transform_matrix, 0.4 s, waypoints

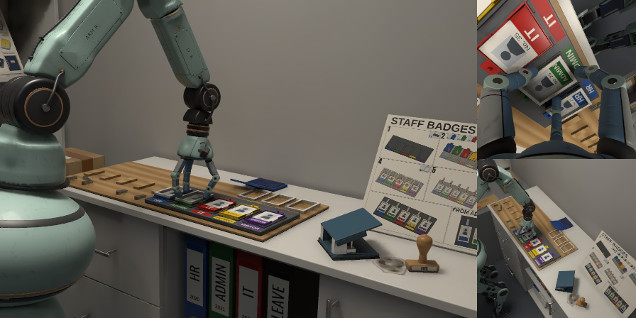R 358 -101 50, -17 0 -98, -43 90 7, 67, tips 0 -42 146, 35 21 146, -36 21 147. Base. Camera -708 -1054 477, 78 58 -23, 60 -80 2
matrix: -0.888 -0.427 -0.173 0.358 -0.433 0.901 0.000 -0.101 0.156 0.074 -0.985 0.050; gripper: 0.067; thumb: 0.000 -0.042 0.146; index: 0.035 0.021 0.146; middle: -0.036 0.021 0.147
base: 0.000 0.000 0.000

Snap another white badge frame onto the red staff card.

matrix: -0.888 -0.427 -0.173 0.356 -0.433 0.901 -0.001 -0.101 0.156 0.074 -0.985 0.067; thumb: 0.000 -0.041 0.146; index: 0.036 0.021 0.146; middle: -0.035 0.021 0.147
